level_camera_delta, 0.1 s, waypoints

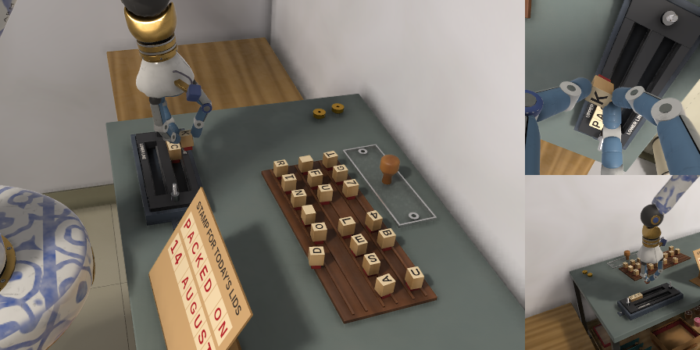R -128 598 899, 13 99 2, -98 13 -14, 15, tips 0 -30 147, 8 4 147, -8 4 146. Base. Camera 1499, 2 61 80, 100 -3 0

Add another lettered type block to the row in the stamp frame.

R483520514500487500485t500506498i497496498m502497499 B500500500
